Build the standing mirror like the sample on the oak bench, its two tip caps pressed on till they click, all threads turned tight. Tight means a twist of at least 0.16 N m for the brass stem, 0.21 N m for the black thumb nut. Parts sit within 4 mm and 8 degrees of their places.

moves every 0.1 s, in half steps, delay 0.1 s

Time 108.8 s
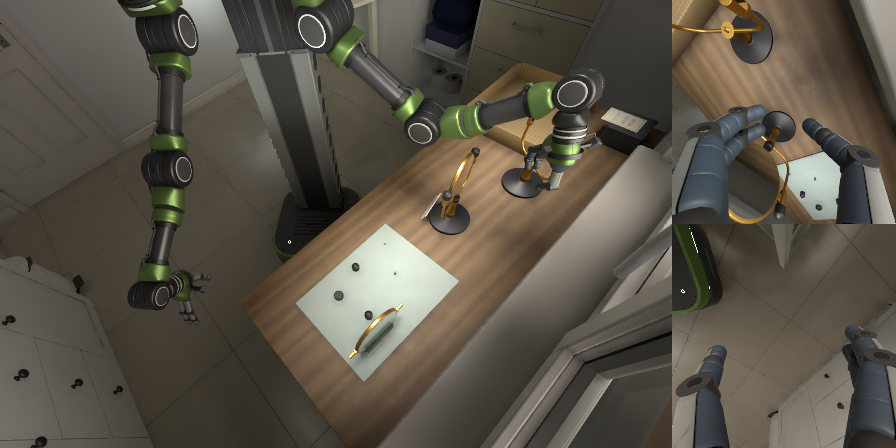C557 R350739344500600500488500401126t500425646i512574647m488574647e356652407 L596674386499598522505522403040t500529645i512472647m488472646e533661432

L379530435493512502500
L378530437493514502500
L377532439493514502500
L379532440493512502500
L379534442493512502500
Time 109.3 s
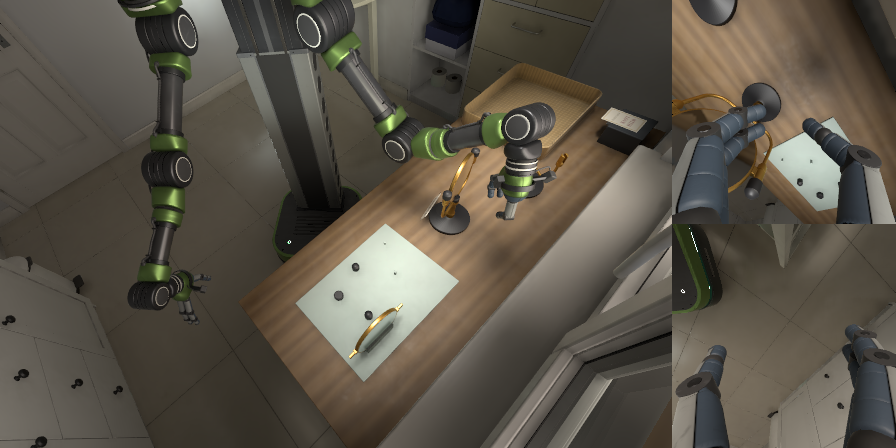C557 R350739344500600500488500401126t500425646i512574647m488574647e356652407 L570681371501598518495518402040t500529645i512472647m488472646e518671429

L378534444491514501500
L375536447491514501500
L374536449491514501500
L373536450493514502500
L373536450493514502500
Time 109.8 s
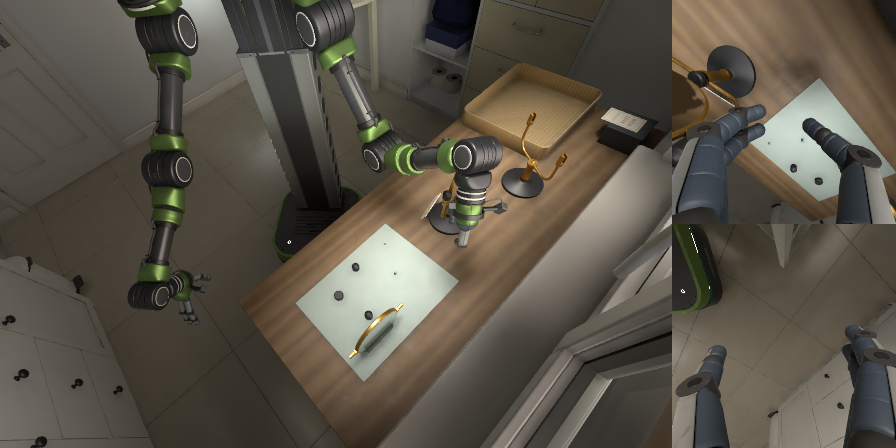C557 R350739344500600500488500401126t500425646i512574647m488574647e356652407 L544689359502599512485512402040t500529645i512472647m488472646e503679429

L374538453493514502500
L373538457493514502500
L372540461493514502500
L372538461493514502500
L370540464493512502500
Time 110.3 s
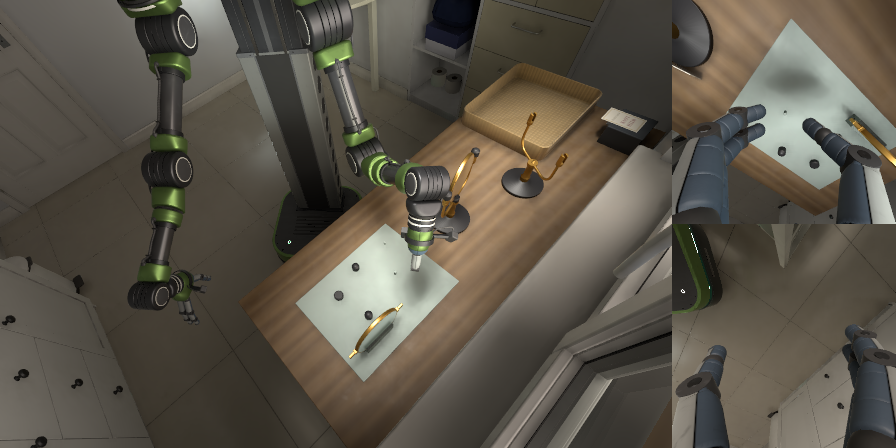C557 R350739344500600500488500401126t500425646i512574647m488574647e356652407 L517697348502600507475507403040t500529645i512472647m488472646e490683431

L370540466492512504500
L369544468492512504500
L370544471492512504500
L371546475495512502500
L373548480495510502500
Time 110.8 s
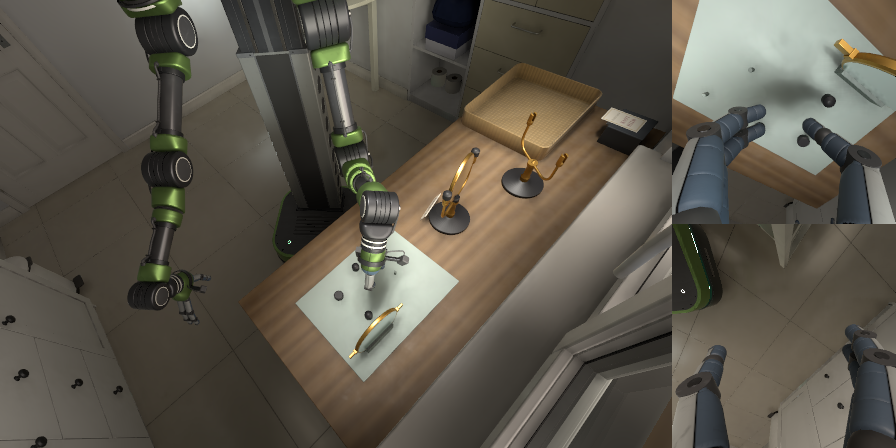C557 R350740344500600500488500401126t500425646i512574647m488574647e356652407 L488707341501600502466502406040t500529645i512472647m488472646e480686434

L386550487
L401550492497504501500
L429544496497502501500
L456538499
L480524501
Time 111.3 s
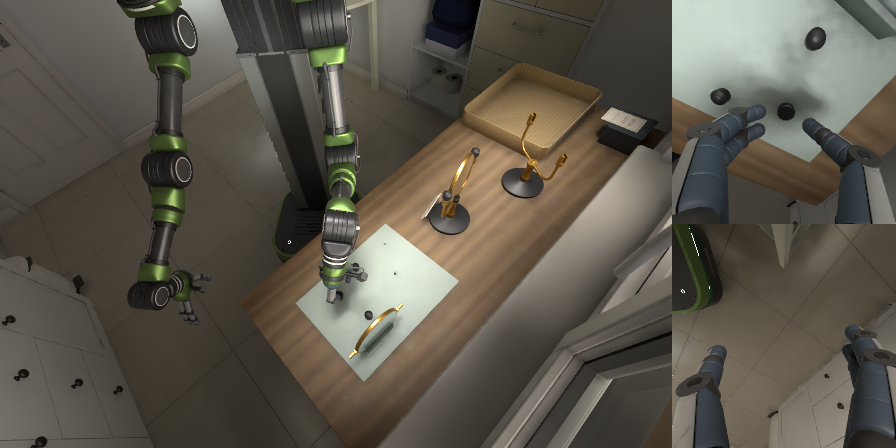C557 R350740344500600500488500401126t500425646i512574647m488574647e356652407 L467718338500600500462501407040t500529645i512472647m488472646e474687437

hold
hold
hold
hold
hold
